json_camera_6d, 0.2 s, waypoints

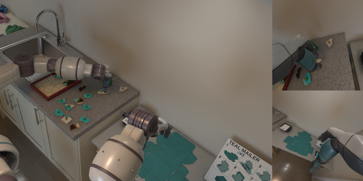R 69 215 1171, -10 74 66, 71 -41 57, 119, tips 21 -14 152, 30 130 154, 6 130 155. L -207 -16 1926, -9 75 65, -21 63 -75, 15, tips 21 -33 153, 23 -83 155, 9 -54 93. Base. Camera 2286, 10 -74 -66
{"right": {"position": [0.069, 0.215, 1.171], "rotation": [-0.696, -0.526, 0.489, 0.711, -0.413, 0.569], "gripper": 0.119, "thumb": [0.021, -0.014, 0.152], "index": [0.030, 0.130, 0.154], "middle": [0.006, 0.130, 0.155]}, "left": {"position": [-0.207, -0.016, 1.926], "rotation": [0.974, 0.203, -0.098, -0.206, 0.627, -0.751], "gripper": 0.015, "thumb": [0.021, -0.033, 0.153], "index": [0.023, -0.083, 0.155], "middle": [0.009, -0.054, 0.093]}, "base": [0.000, 0.000, 0.000]}

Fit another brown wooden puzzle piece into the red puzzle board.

{"right": {"position": [0.069, 0.215, 1.171], "rotation": [-0.695, -0.528, 0.487, 0.712, -0.415, 0.566], "gripper": 0.119, "thumb": [0.021, -0.014, 0.152], "index": [0.030, 0.130, 0.154], "middle": [0.006, 0.130, 0.155]}, "left": {"position": [-0.185, -0.005, 1.925], "rotation": [0.994, 0.101, 0.029, -0.045, 0.659, -0.751], "gripper": 0.015, "thumb": [0.021, -0.033, 0.153], "index": [0.022, -0.082, 0.155], "middle": [0.009, -0.054, 0.092]}, "base": [0.000, 0.000, 0.000]}
